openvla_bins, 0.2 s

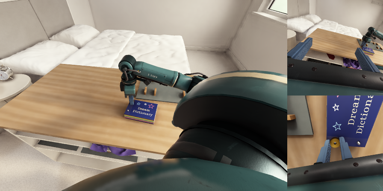R -63 25 622, 1 73 69, 6 69 -72, 23. L -517 200 68, 8 -64 77, 100 6 -5, 110. Base. Head -45 44. Camera 502, 0 -72 -69

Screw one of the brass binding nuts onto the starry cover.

128 128 128 128 128 129 82 128 128 128 128 128 128 255 128 128 128 128 128
